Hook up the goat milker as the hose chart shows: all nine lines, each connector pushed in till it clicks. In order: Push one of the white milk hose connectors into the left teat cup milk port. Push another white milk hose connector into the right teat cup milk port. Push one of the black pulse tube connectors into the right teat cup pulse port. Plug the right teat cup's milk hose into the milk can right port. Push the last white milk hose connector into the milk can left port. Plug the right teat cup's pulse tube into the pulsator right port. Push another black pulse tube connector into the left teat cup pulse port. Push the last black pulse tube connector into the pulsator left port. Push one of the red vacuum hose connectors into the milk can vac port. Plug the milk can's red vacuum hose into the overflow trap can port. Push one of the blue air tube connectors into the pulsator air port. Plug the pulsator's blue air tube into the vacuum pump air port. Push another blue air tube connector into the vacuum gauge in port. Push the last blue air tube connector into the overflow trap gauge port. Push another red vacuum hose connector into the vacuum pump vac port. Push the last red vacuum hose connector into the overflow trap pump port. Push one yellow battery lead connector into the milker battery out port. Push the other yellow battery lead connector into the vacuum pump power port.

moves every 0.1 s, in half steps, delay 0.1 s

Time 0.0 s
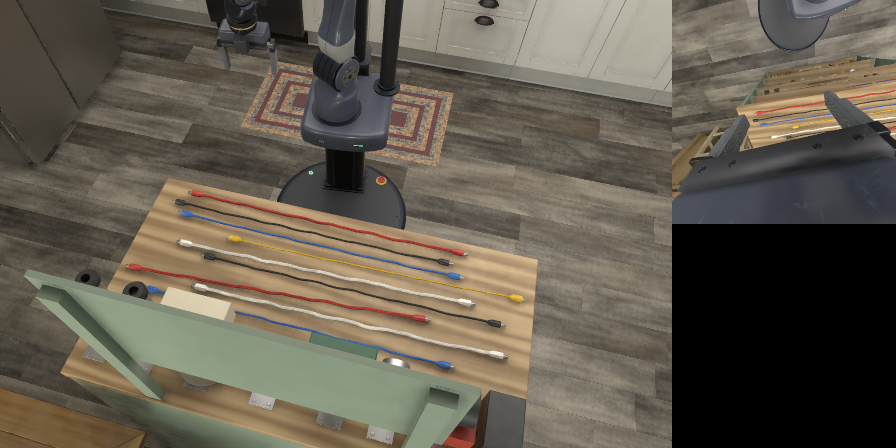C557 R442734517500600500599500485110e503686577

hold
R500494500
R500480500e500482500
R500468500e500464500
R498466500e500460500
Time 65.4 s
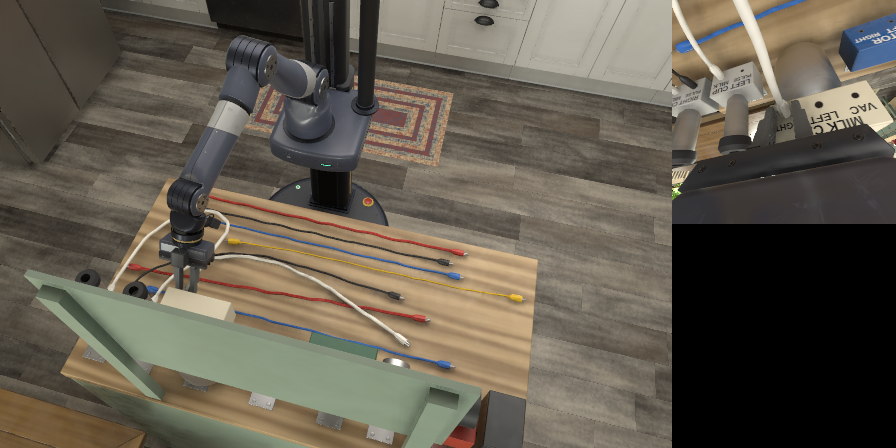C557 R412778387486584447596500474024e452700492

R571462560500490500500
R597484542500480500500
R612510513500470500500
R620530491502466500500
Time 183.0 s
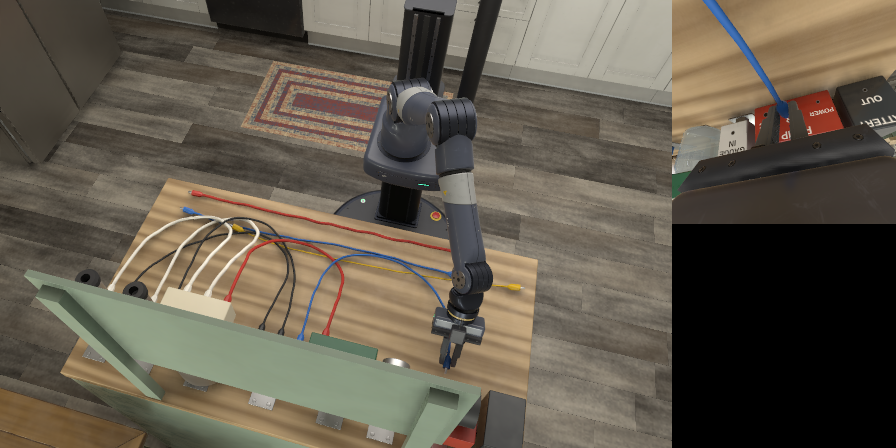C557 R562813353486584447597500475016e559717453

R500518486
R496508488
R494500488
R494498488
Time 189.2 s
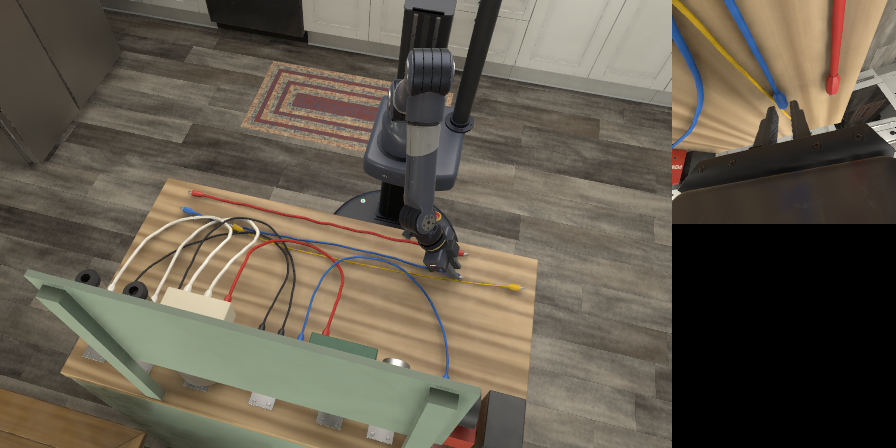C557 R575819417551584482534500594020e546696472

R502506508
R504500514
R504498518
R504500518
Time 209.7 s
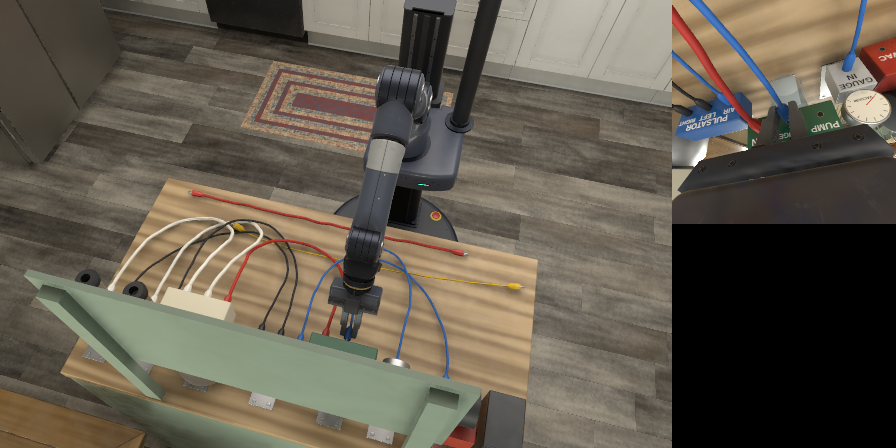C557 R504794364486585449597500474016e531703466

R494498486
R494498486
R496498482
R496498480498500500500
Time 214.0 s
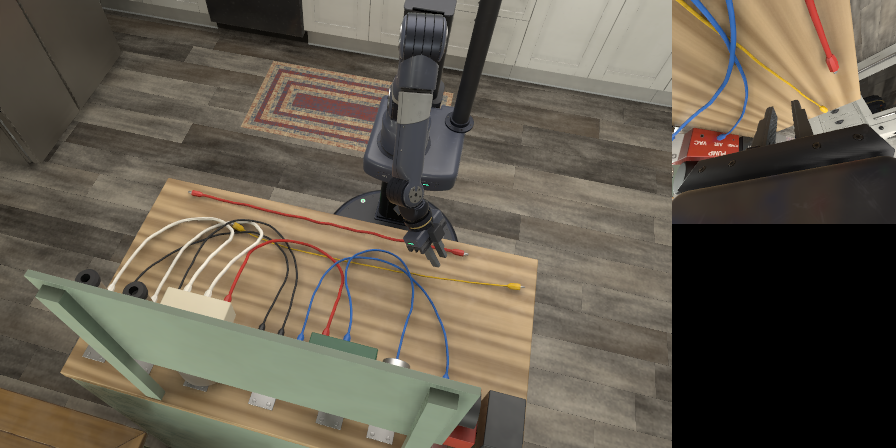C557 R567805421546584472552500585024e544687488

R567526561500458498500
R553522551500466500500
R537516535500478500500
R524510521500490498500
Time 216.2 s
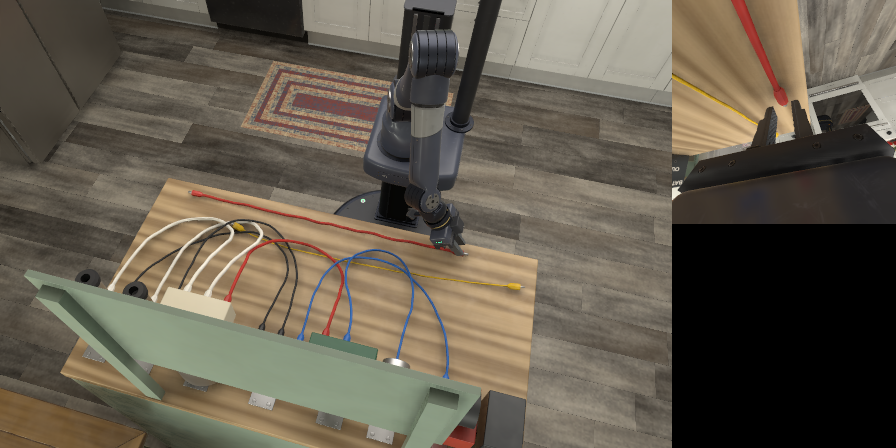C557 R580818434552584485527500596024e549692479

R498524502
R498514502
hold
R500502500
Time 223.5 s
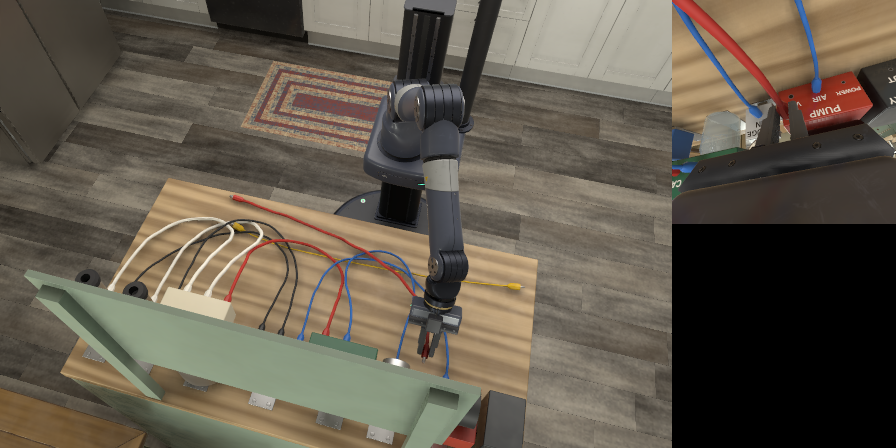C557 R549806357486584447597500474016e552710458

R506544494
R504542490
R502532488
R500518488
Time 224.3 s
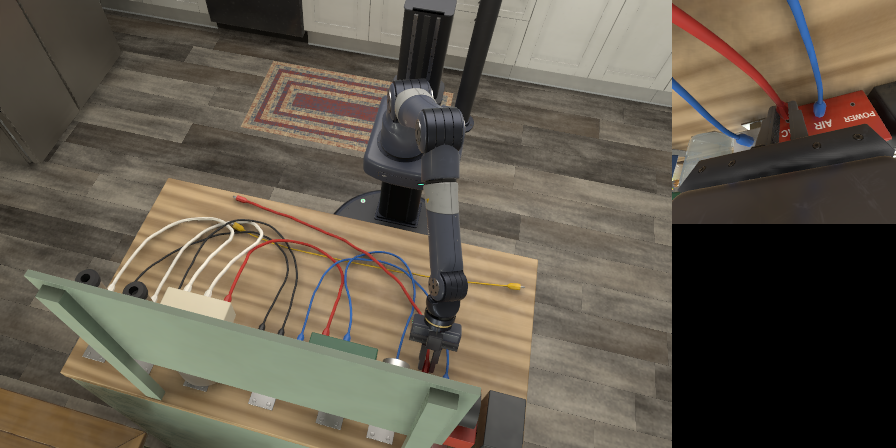C557 R550818351486584447597500474016e553719451

R494498486
R494498486
R494498482
R494498480496500502500
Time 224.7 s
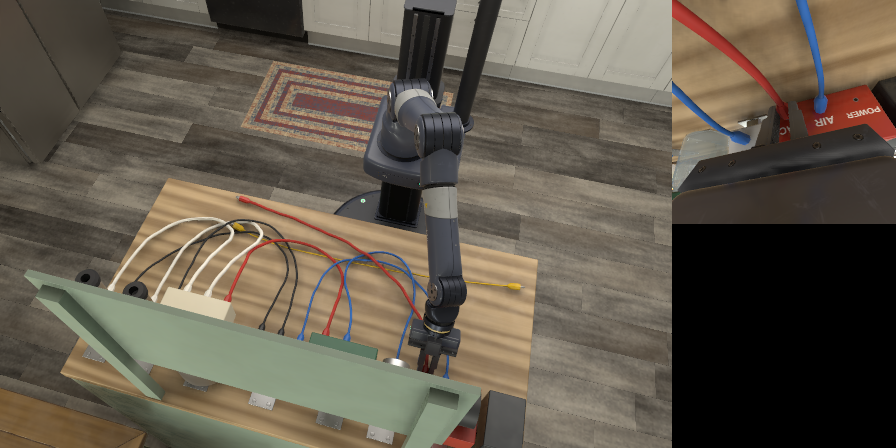C557 R549818348486584448597500474016e552721450

R494498478494500502500
R494498478498500500500
R496498486504500498500
R498498492500500498500
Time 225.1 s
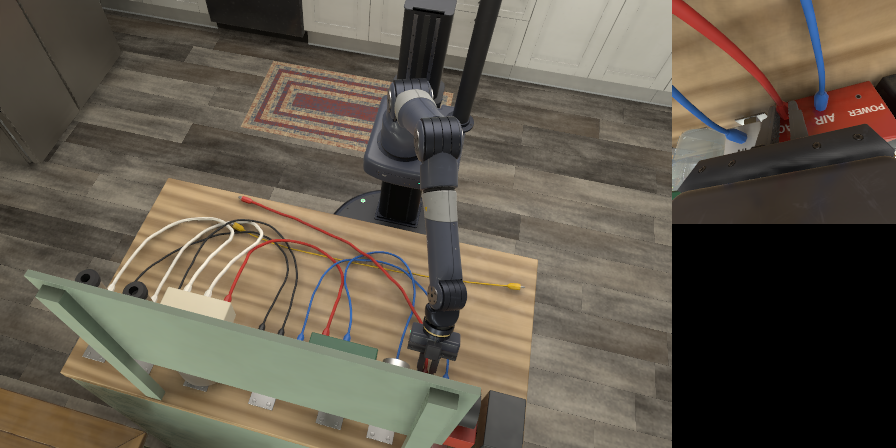C557 R549818347485585449597501474016e552723449

R498498496494500500500
hold
R498498496
hold
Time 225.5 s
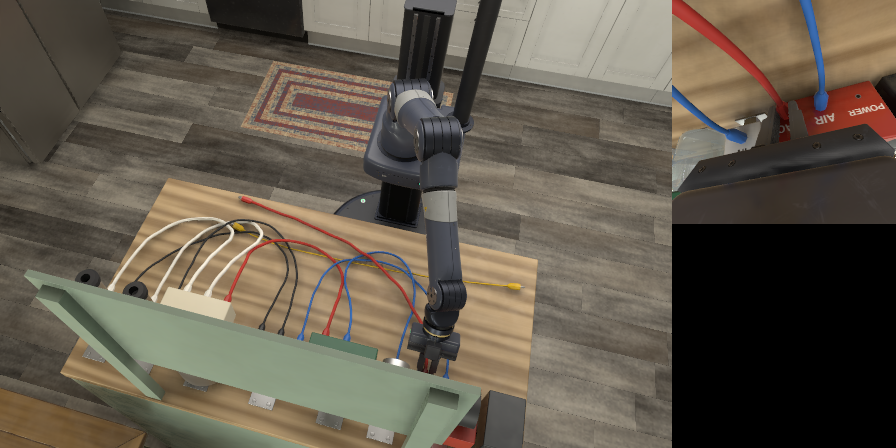C557 R549818347486584448597500474016e552722449

R498498496
R498498502500500500500
hold
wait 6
R498498502500500500510
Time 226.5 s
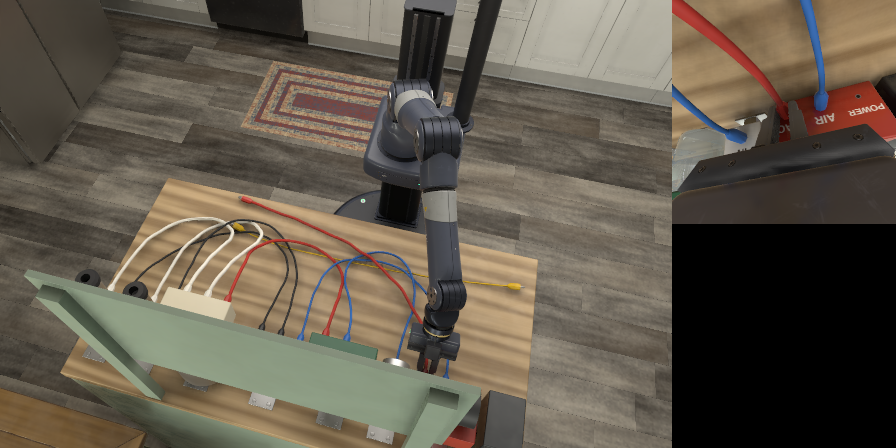C557 R549818347486584448597500474016e552722449

R498498502500500500508
hold
R500498504
hold
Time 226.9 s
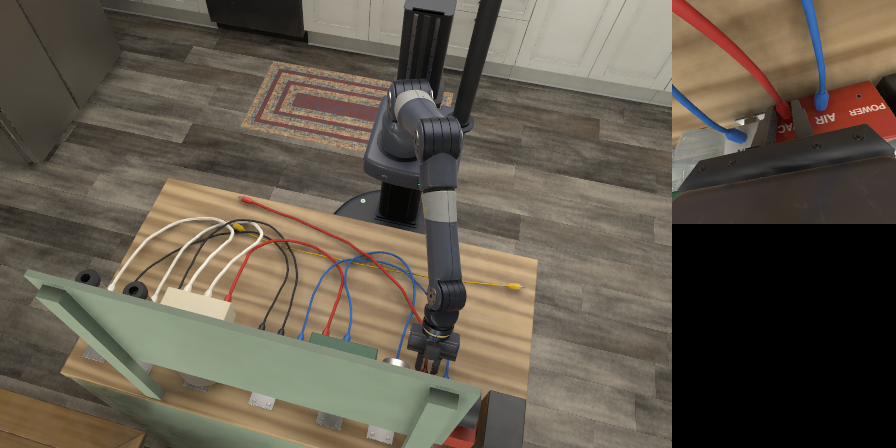C557 R549818347486584448597500474024e552722449

R502486512498500500500
R505466526
R501438546498504500500
R489412564498510500500
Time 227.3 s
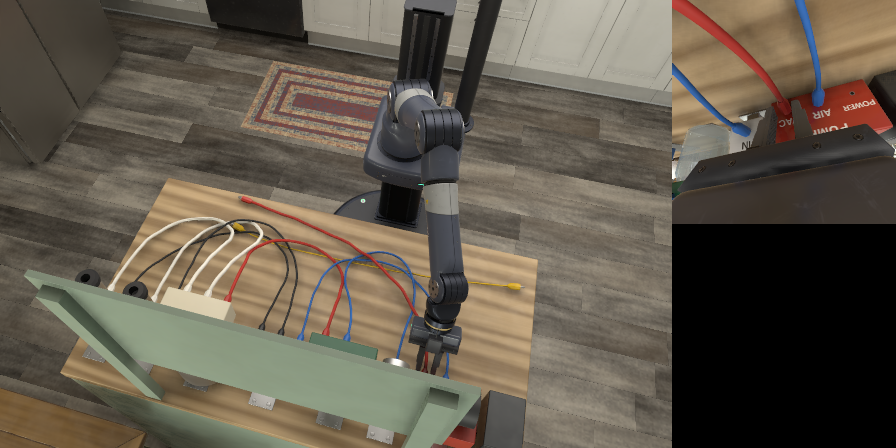C557 R549810352485584447596500473024e553714455

R472408579500520500500
R452422589500530500500
R432446598500536500500
R418472600502538500500
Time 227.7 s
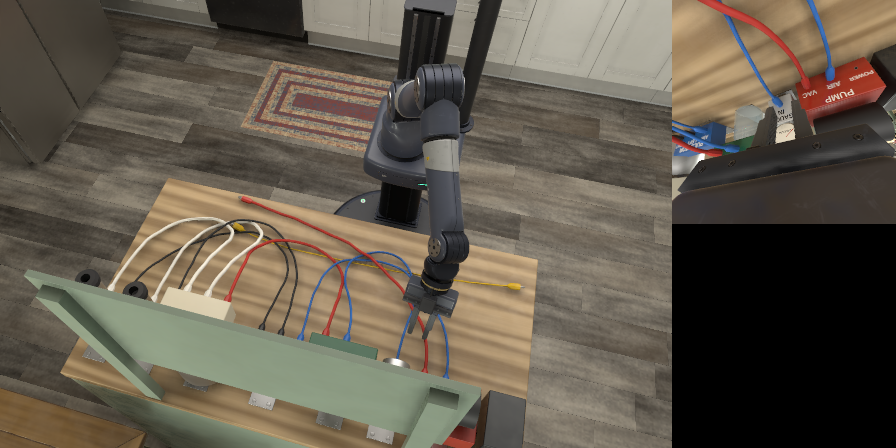C557 R540794371475583451589500455024e551698471

R408490600502540500500
R404498598500540500500
R404496594500538500500
R404488594500538500500
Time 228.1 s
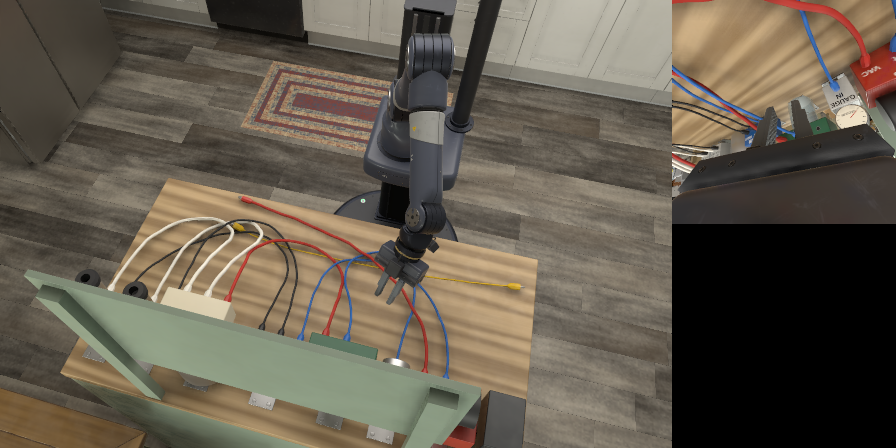C557 R520793391463584460573499431024e545690482

R404494596502538502500
R404510596502540502500
R406526592500538500500
R406538590500538500500
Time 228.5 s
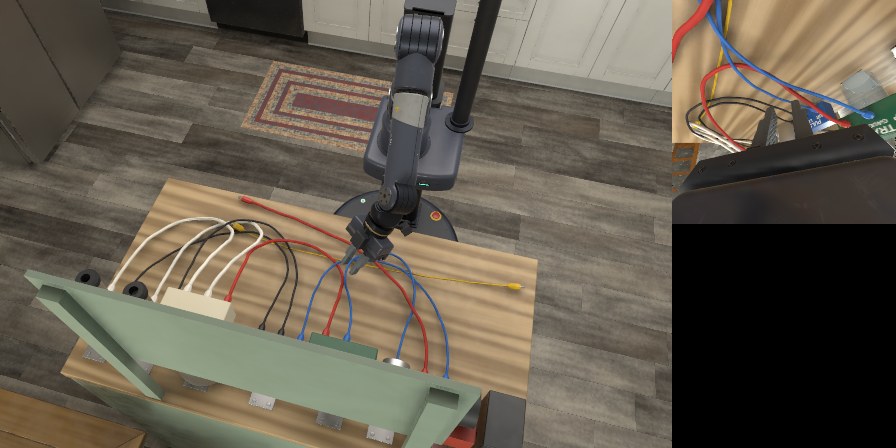C557 R499794412453584472550500414024e539687489

R410538588500538502500
R408532590500538502500
R408514592500538500500
R408494592502538500500
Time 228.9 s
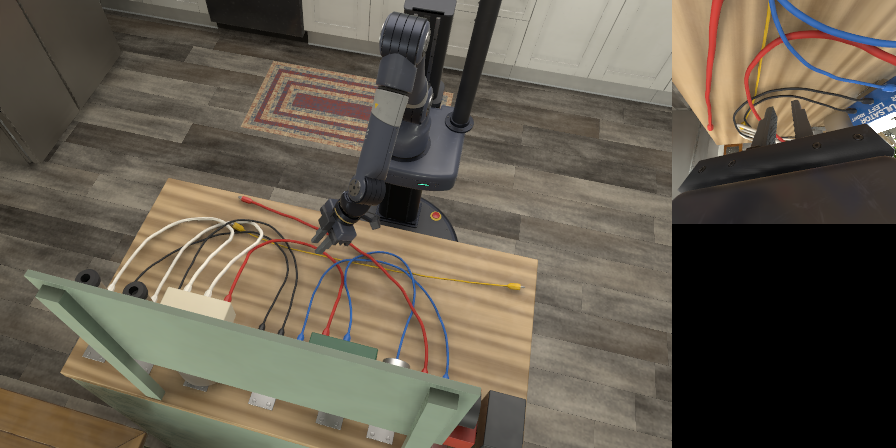C557 R479801431447584487524499403024e532687490

R408490592502538500500
R406498594500538500500
R408514592500538502500
R410532590502536502500
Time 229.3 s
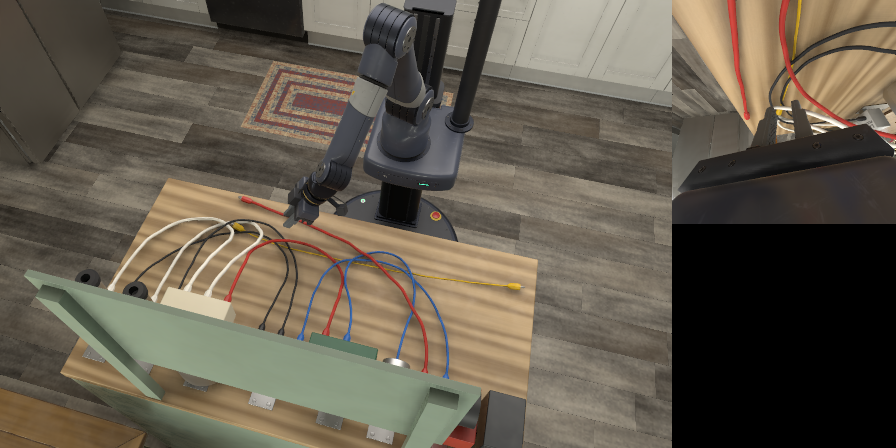C557 R459801451446584502495499400024e523687495

R410538588502536500500
R410534588500536500500
R418528582500534502500
R428520572500528502500
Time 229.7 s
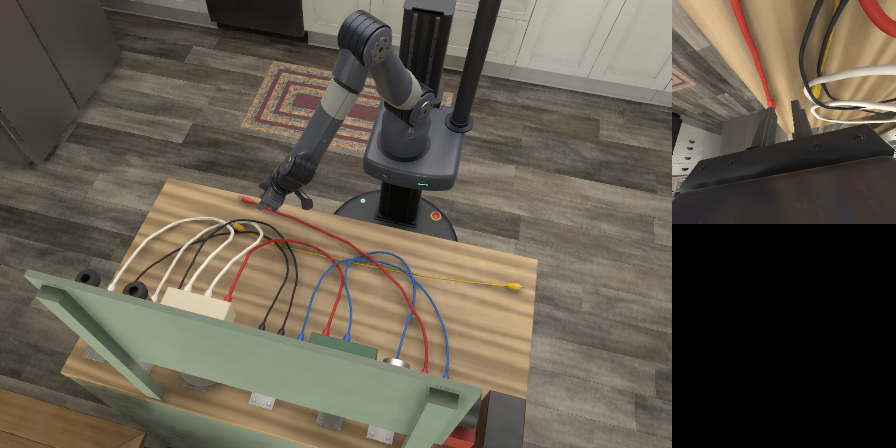C557 R440809470448584517469500405024e510693495

R447512553500518502500
R465506537502510500500
R480502518502504500500
R492500508
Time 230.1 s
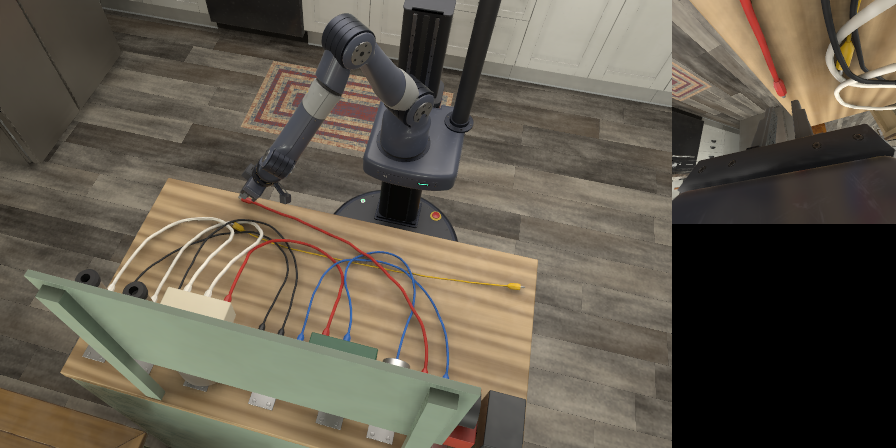C557 R431811479450584522460500408024e504695497

hold
R500498500
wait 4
R502500500
hold
R502500500
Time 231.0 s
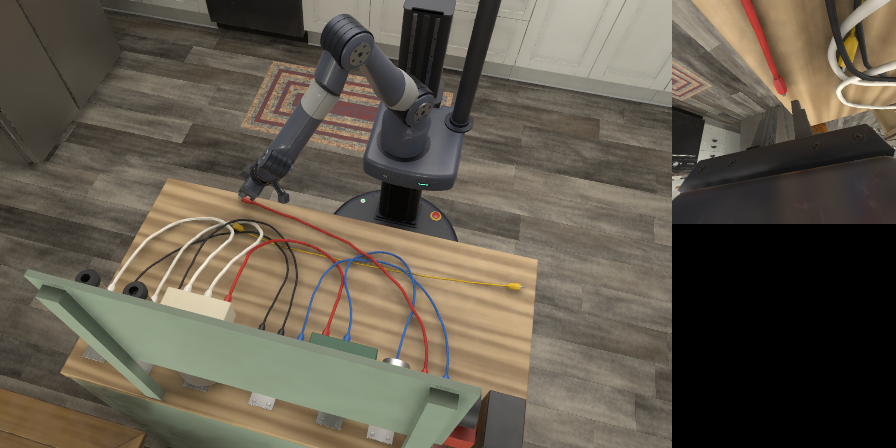C557 R431811478450584522460501408024e504695497

R502500500
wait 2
R500510500
R500526500
R500536500498502500500
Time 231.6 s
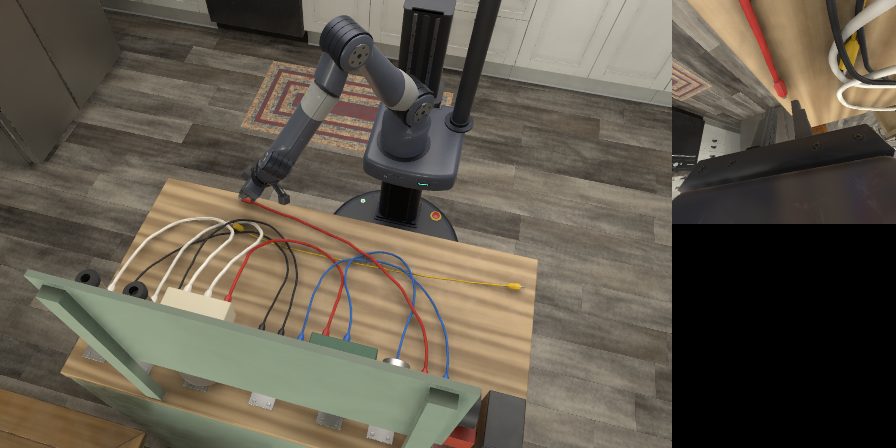C557 R431814478450584522460501408024e502697495

R502540500
R502534502
R500524502
R500514500
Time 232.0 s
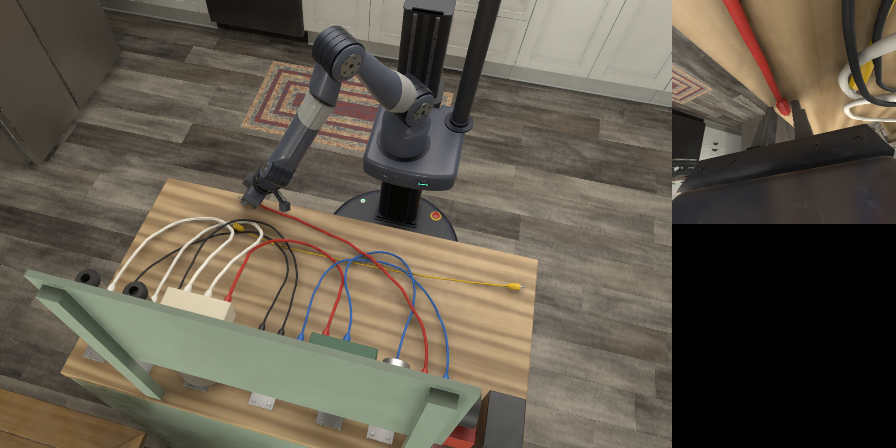C557 R431821478450584522459500409024e498701493

hold
hold
R500500502
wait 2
R500500502500500500476
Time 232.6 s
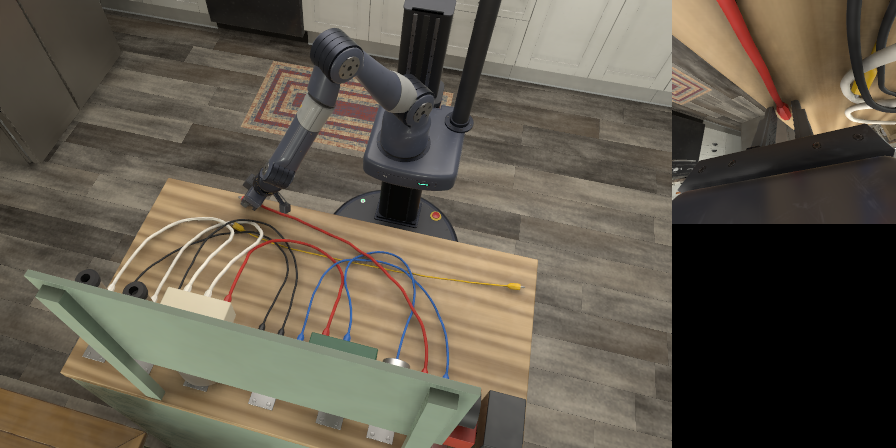C557 R431822478450584522460500409024e498701492

hold
hold
hold
R502494502
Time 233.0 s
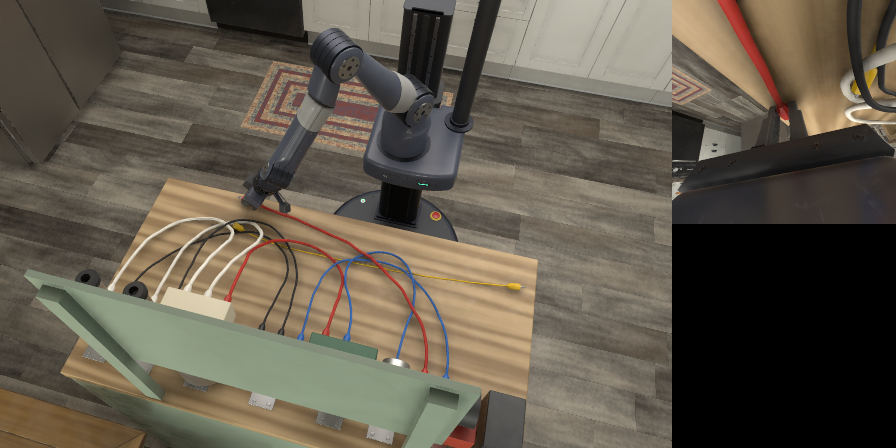C557 R431822478450584522460500409015e498701492

R504472500500498500500
R506442496500494500500
R508408492500486500500
R510388492500476500500
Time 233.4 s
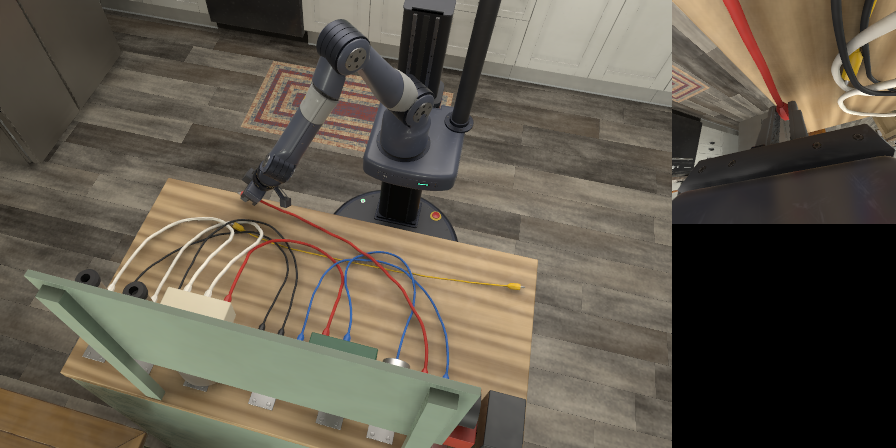C557 R432810477449584519465500406015e505694497

R512378492500470500500
R512376492500468498500
R512376490500468498500
R510380490502468500500
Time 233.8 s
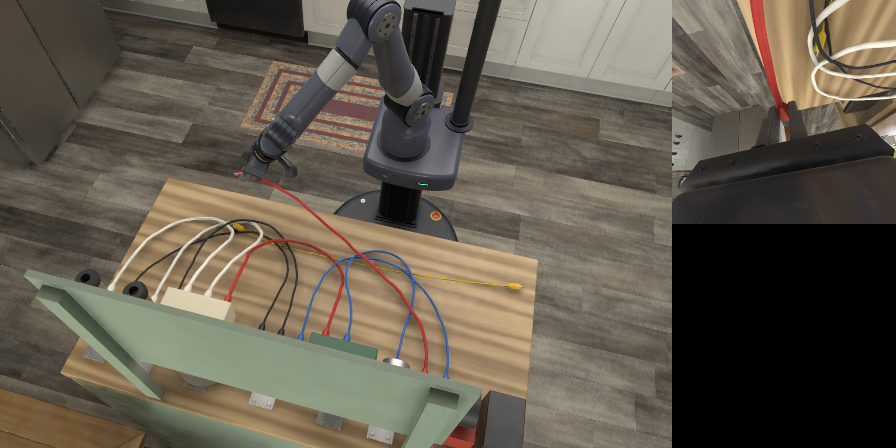C557 R434783475446584506488499401015e522683510

R510378488500466500500
R516378486500466500500
R524384479500466502500
R533386469500466504500
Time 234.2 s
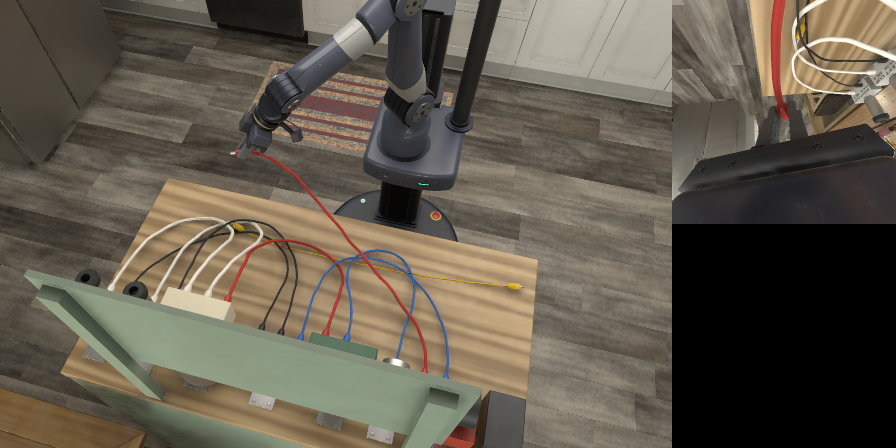C557 R437756471445583492513500401015e537679520

R545396459498466512500
R559406449494466518500
R573422438494466516500
R580440430494466512500
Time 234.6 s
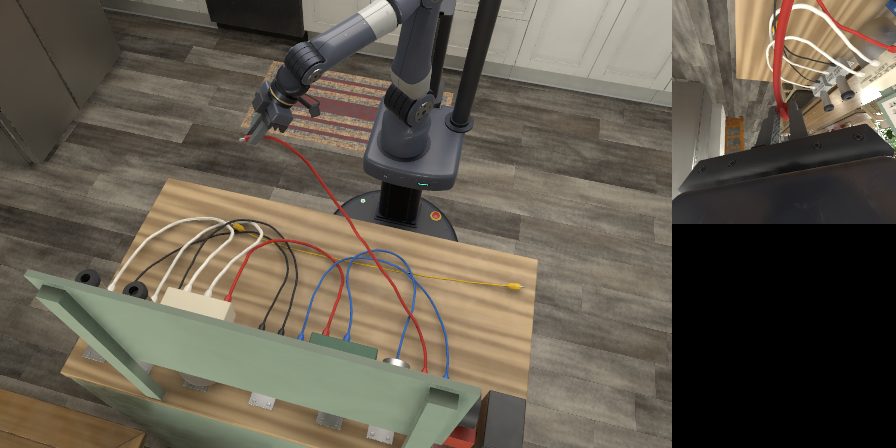C557 R450735460440576476538500407015e549678529

R588458422494466508500
R592474418496464506500
R592490418498464502500
R596498416500464500500
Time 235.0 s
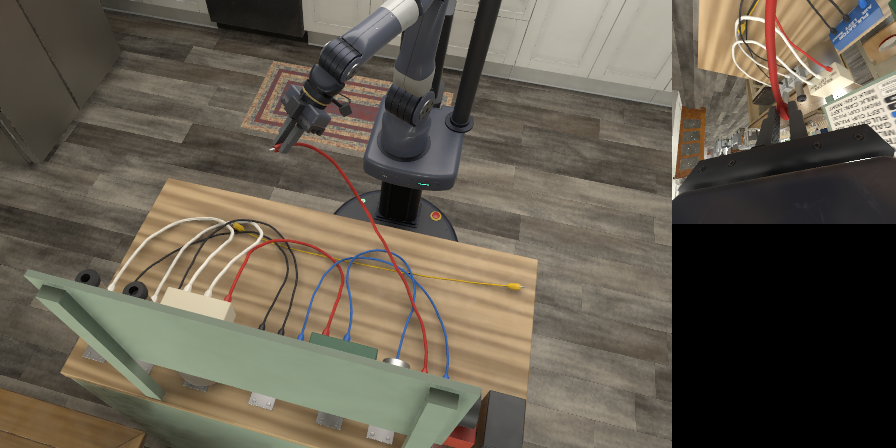C557 R471728443445572458561500420015e553678535

R598500416500466498500
R596502416500466498500
R598504414500464498500
R598504412500464498500
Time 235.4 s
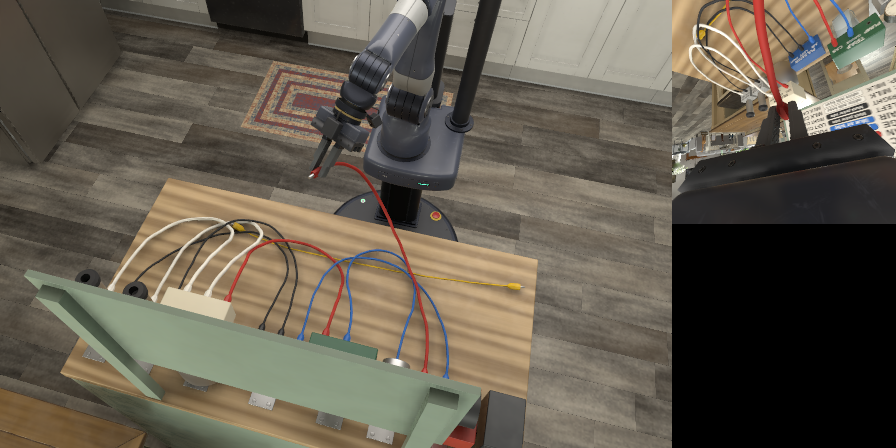C557 R492728425457573446579501439015e551678534

R598500414500464498500
R598502414500464498500
R596502416498466498500
R592502420498468500500
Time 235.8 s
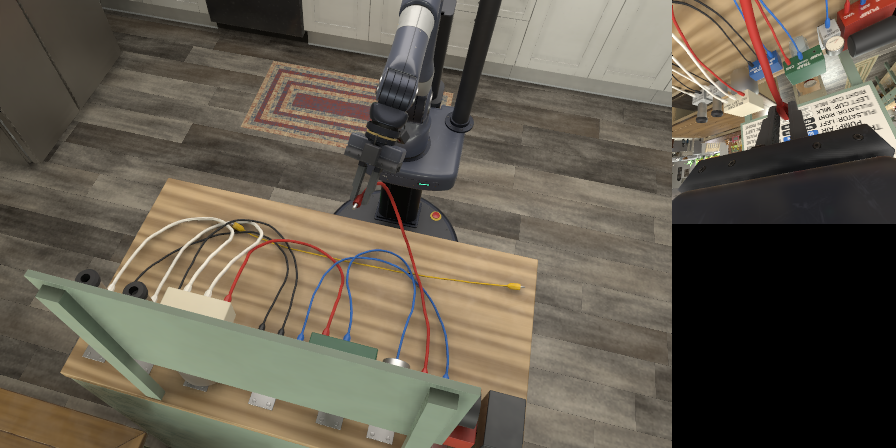C557 R514728406473573437592500461015e547678526

R575502434500474500500
R553502455500482498500
R526502477
hold
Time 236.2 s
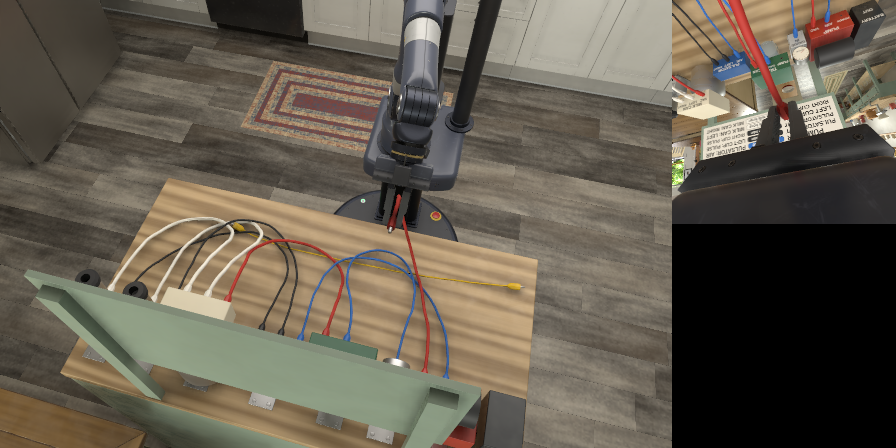C557 R526728396482572433597500474015e547678519

R498502500
hold
hold
hold
hold
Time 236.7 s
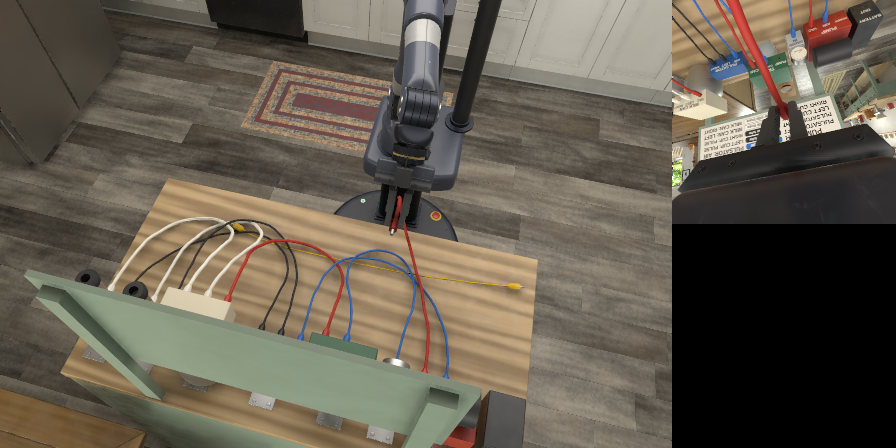C557 R526729396482572433597500474015e547678519

R496500502
hold
hold
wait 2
B500499500
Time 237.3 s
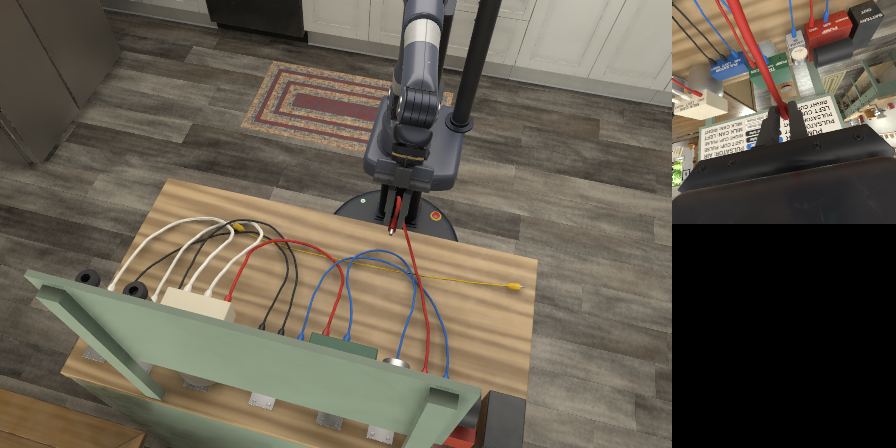C557 R526729396482572433597500474015e547678519

B500490500
B500476500
B500466501
B500467501
